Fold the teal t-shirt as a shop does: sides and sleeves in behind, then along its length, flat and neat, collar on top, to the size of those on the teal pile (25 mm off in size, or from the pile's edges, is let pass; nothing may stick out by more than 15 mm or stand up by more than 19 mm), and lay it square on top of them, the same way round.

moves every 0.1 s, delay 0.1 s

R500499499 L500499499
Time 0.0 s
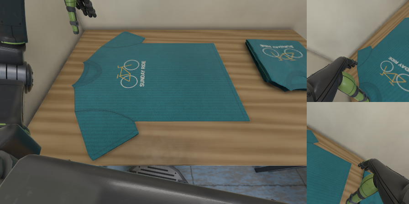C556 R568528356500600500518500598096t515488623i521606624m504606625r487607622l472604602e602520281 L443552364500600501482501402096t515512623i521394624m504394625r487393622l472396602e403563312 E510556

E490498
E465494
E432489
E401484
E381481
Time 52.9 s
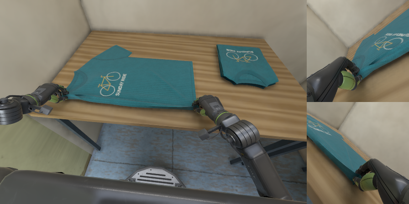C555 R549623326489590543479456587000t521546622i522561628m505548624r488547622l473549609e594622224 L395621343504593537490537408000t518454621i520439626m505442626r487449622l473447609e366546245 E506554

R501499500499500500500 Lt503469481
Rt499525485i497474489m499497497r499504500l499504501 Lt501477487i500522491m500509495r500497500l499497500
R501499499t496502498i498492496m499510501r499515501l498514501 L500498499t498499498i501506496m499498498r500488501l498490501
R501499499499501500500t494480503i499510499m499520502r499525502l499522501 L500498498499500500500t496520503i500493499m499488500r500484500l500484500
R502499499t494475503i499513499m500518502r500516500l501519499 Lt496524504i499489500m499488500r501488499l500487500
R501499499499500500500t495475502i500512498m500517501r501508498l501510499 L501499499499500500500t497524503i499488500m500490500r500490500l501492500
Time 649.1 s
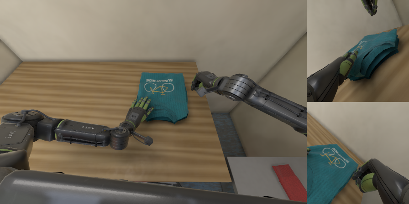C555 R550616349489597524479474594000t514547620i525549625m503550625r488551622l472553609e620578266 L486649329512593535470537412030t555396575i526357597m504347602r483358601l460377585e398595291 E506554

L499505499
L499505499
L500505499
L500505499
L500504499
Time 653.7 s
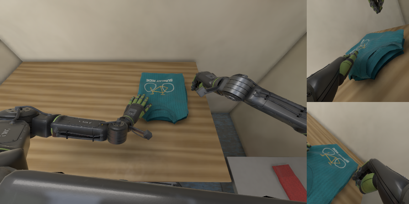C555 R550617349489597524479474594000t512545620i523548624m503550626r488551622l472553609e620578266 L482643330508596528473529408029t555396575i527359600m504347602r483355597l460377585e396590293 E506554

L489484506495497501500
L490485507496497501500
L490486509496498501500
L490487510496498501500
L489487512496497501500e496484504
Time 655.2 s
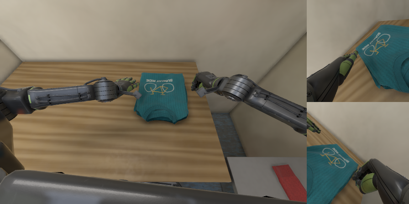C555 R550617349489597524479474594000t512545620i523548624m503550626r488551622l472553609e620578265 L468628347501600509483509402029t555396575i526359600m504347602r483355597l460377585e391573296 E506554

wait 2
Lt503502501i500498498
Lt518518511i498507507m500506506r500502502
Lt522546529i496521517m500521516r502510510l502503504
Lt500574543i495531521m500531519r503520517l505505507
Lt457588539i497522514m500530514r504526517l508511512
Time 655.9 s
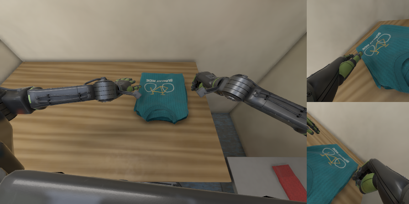C555 R550617349489597524479474594000t512545620i523548624m503550626r488551622l472553609e620578265 L468628347501600509483509402044t576427595i523373613m504362615r484362604l461379588e391573296 E506554

Lt445569520i499511506m500520507r503526513l509512511
Lt456540503i500507503m500513503r502516506
Lt480518497m500509501r501509503
Lt491507498l501503502
hold
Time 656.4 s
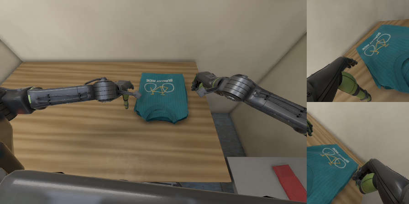C555 R550617349489597524479474594000t512545620i523548624m503550626r488551622l472553609e620578265 L468628347501600509483509402096t518511624i521394624m504392625r488392621l471392600e391573296 E506554

hold
R501499500500501500500t498496501i500501500m500502500r500502500l500502500 L500499499499499499500t499489501i500516501m500511500r500512500l501509506
R502499502499502501500t497485502i500510501m499511501r499510501l499509501 Li500517501m500513500r500513500l501510506
R504500504498503501500t498472502i501522501m499521501r500520501l499520501 L500500499499498499500t500486500i500513500m500512500r500512500
R505500506497505501500t500472502i501522501m500522501r500523500l500522500 L499501500499498498500t500488500i500513500m500512500r500513500l501506503
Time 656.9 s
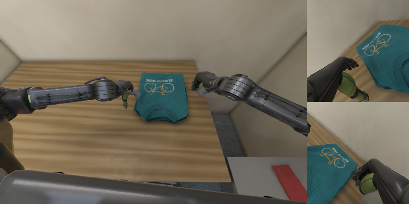C555 R551617350489597523481475595005t510536621i524553625m503558626r487557622l472559610e620578266 L468628347502600508484508402080t515502624i521410625m504404625r488405621l472402606e391573296 E506554

R506501508496506501500t502483501i501519500m501515499r501515499l501514500 L499502500499497498500t500487500i500512500m500512500r500513500l501509503
R506503509496507502500i498510500m501508499r500509499l501509499 L499502499498496497500t500489500i500506500m500512500r500511500l500510502
R507505510496508502500t502499501 L500503499498497497500t500496500i500503500m500505500r500505500l500507501
R507506509496508502500i498502500r500502500 L500504500498497497500t500497500m500505500r500503500l500505500
R507507509496508502500t502501501i499501500 L500505499497496497500t500497500i500502500m500501500l500505500
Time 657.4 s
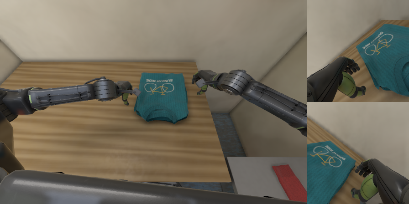C555 R555619355489598517494482598048t512514623i522576625m504578626r487578622l472580609e617579269 L468630348507600505490505401051t515487624i521422625m504419625r488420621l473415609e391574296 E506554

R506509509495508502500 L499506499497496497500t501483498i499509499m500505499
R505511508495508502500 L499506499498496497500t500494500i500503500m500502500
R504511507496509502500 L499506499498496497500t500503500i500497500m499500500
R503512507495509502500 L500507499498496497500
R503512507495508502500t501501501i499501500 L500508499498496497500m500499500
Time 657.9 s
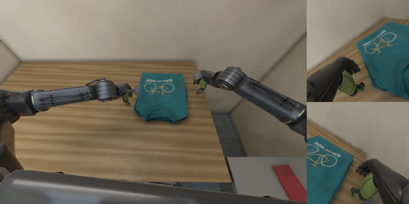C555 R558625359486599510511491599048t514515624i522577625m504578626r488578622l472580609e613582273 L468634347512599500498501400043t515481624i521424625m504423625r488422621l473419609e391577295 E506554

R502513506496506501500 L500508500498497497500e501501501
R501515506496503501500 L500508500
R500518505497501501500 L501508499
R500521505497500500500 L502510498
R500522503498500500500 L503511498
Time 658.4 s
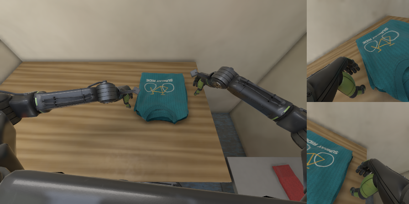C555 R558635363485599503518500598047t515515625i521578625m504578626r488578622l472580609e609586277 L469639347516599499501498400047t515484624i521422625m504422625r488422621l473419609e392578295 E506554

R499521501499500500500e495505502 L503512498
R498519499 L503511499
R497515500 L502508499
R497512499 L502506499
R498507499 L501503499
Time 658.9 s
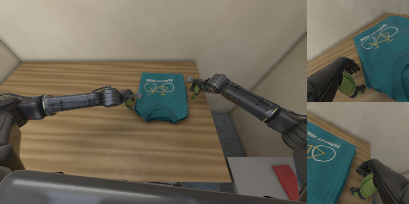C555 R557645364485599501518502598047t515516625i521578625m504578626r488578622l472580609e606589277 L470645347515599498501498400047t515484624i521422625m504422625r488422621l473419609e393581295 E506554

R499503499 L500501499
hold
hold
hold
R499499499
R498499499 L501499499
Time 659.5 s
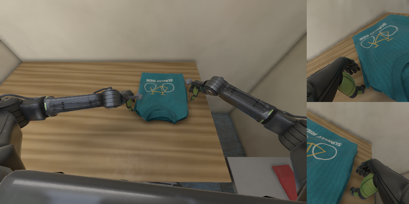C555 R557647364485599501518501598047t515516625i521578625m504578626r488578622l472580609e606589277 L470646347515599498501498400047t515484624i521422625m504422625r488422621l473419609e394582295 E506554

R497499499 L502498499
R496499499 L503498499
R495499499 L503498499
R495499499 L503499499
R495498499 L503499499
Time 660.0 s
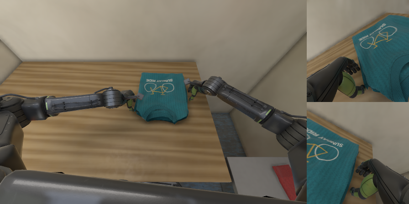C555 R555647364485599501518501598047t515516625i521578625m504578626r488578622l472580609e605590278 L472646347515599498501498400047t515484624i521422625m504422625r488422621l473419609e395582296 E506554

R495498500 L503498499
R495498500 L503498500
R496499499 L503498500
R496499499 L503499499
R496499499
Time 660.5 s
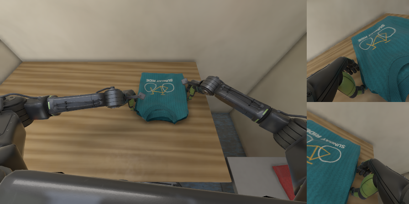C555 R552647364485599501518501598047t515516625i521578625m504578626r488578622l472580609e603591279 L473646347515599498501498400047t515484624i521422625m504422625r488422621l473419609e396583297 E506554

R497499499 L502499499
R497499499
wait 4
Rt502500500
R500499499t502500499
R503499499 L497499499
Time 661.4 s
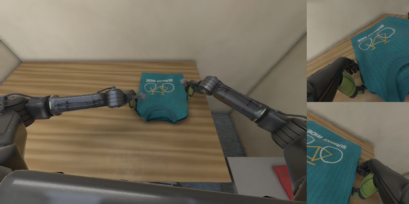C555 R551647364485599501518501598047t514516624i521578625m504578626r488578622l472580609e603591279 L474646347515599498501498400047t515484624i521422625m504422625r488422621l473419609e396583297 E506554

R507499499 L493498499
R511497499 L490497499
R513495498t499500501 L488496500
R512486498 L489488500
R509475499 L491478500e491486498
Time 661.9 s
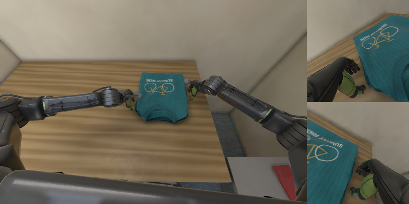C555 R556644364485599501518501598047t515516625i521578625m504578626r488578622l472580609e606589277 L469643348515599498501498400047t515484624i521422625m504422625r488422621l473420609e392580294 E506554

R506470499501499500500 L494473499e491484499
R503472498502497500500 L496473499502502500500e493486499
R502476496504495499500 L498476500504505500500
R500478495505494498500 L500479499506507501500
R500480493506493498500 L501480499507509501500
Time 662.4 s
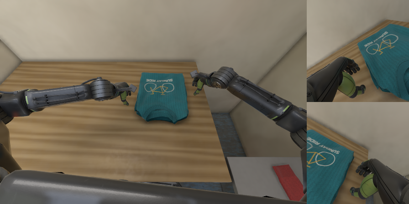C555 R558630363486599506511496599047t515516625i521578625m504578626r488578622l472580609e611583276 L467630348515599503495504400047t515484624i521422625m504422625r488422621l473420609e388573293 E506554

R500481492507492498500e511490492 L501481500507509501500
R500482490507492498500 L501482501507509501500
R500482489506493499500 L501483501508509501500
R499484487506493499500 L502485501508509501500
R499485486506493498500 L502486501507509501500
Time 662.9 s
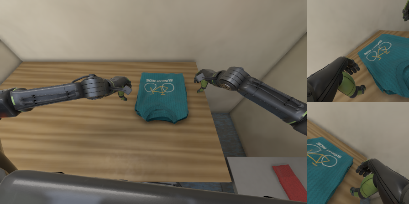C555 R558621358488598516497483599047t515516625i521578625m504578626r488578622l472580609e617579270 L468621349515598515478518404047t515484624i521422625m504422625r488422621l473420609e384570290 E506554

R499487485506492498500 L503487501507509501500
R500488483506492498500 L504488501507509501500
R499490482506493499500 L505490502507508501500
R499493482506493499500 L506492502507508501500
R500495484505494499500 L506495502506507501500
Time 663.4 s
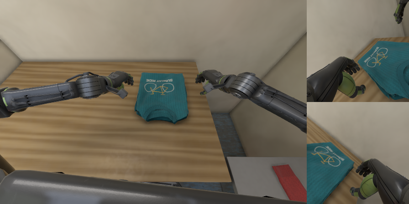C555 R557616350488596526482472594047t515516625i521578625m504578626r488578622l472580609e623577261 L470615351516596525462529412047t515484624i521422625m504422625r488422621l473419609e383569288 E506554

R499497487504495499500 L504497502505506501500
R499498490503497499500 L504498501504504500500
R499499492502498499500 L503499500503503500500
R499499495
hold
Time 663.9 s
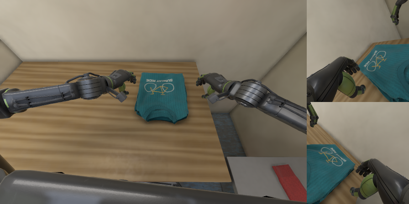C555 R557615345489595530476468592047t515516625i521578625m504578626r488578622l472580609e625576257 L472615352517594530455534417047t515484624i521422625m504422625r488422621l473420609e383569288 E506554

hold
R501499498t500491500i500509500m500509500r500509500l500508500 L499498498t500510500i500491500m500490500r500490500l500491500
R502498496t500479500i500521500m500521500r500520500l500519496 L497498497t500522500i500479500m500479500r500482500l500481496
R504496493t500474498i500523499m500526499r500523500l500521493 L494496495t500525499i500475499m500475500r500474500l500480493
R505495492 L493496493t500518499m500482500l500489495
R506495490i500508498r500509499 L491495491i500493499l500494497
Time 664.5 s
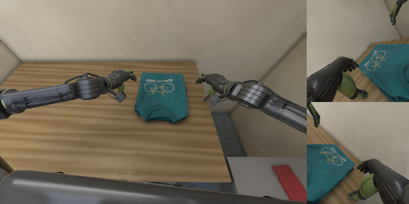C555 R558614344489595530476468592093t515493624i521601625m503602626r488601622l472601604e626575254 L470614351517594530455534417094t515507624i521398625m504398626r488398622l472399604e381568286 E506554

R507495489i500504499l500502499 L490495490
R507494489 L489494490t500501500
R508494489r500501500 L489494490
R508494489500499500500 L489494491
R508494488 L489494490
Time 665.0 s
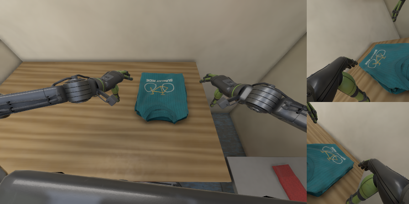C555 R562612338488595530476468592096t515488623i521606624m503606625r487607621l472604602e629570248 L465611346517594530455534417096t515513623i521394624m504393625r488393622l472396603e376565280 E506554

R508494488 L489494490
R507494488 L490494490
R508494489 L489494490
R508495489 L489494490
R508495489 L489494491500501501500
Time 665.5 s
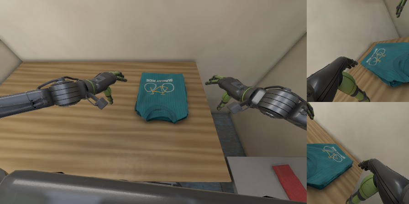C555 R566609332488595530476468592096t515488623i521606624m503606625r487607621l472604602e632565240 L459609341517594530455535417096t515512623i521394624m504393625r488393622l472396603e372561272 E506554

R507494489 L490495491
R506494490 L491495491500500500500
R506496491 L492495492
R505497493 L494496494
R503497495 L496498496
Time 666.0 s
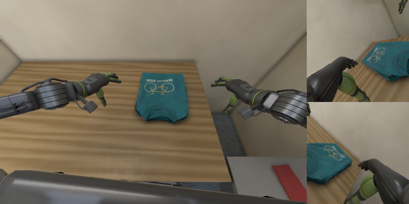C555 R570607328488595530476468592096t515488623i521606624m503606625r487607621l472604602e633560234 L454606337516594530455534418096t515512623i521394624m504393625r488393622l472396603e369558265 E506554

L498499498
hold
hold
hold
hold
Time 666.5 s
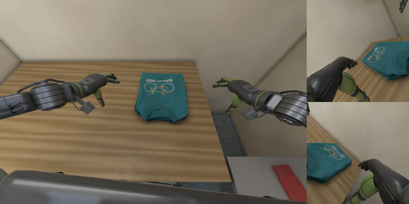C555 R571606327488595530476468592096t515488623i521606624m503606625r487607621l472604602e633560233 L453606337516594530455534418096t515512623i521394624m504393625r488393622l472396603e369558264 E506554

hold
hold
hold
hold
hold
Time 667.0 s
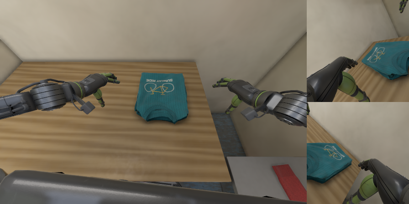C555 R571606327488595530476468592096t515488623i521606624m503606625r487607621l472604602e633560234 L453606337516594530455534418096t515512623i521394624m504393625r488393622l472396603e369558264 E506554

done
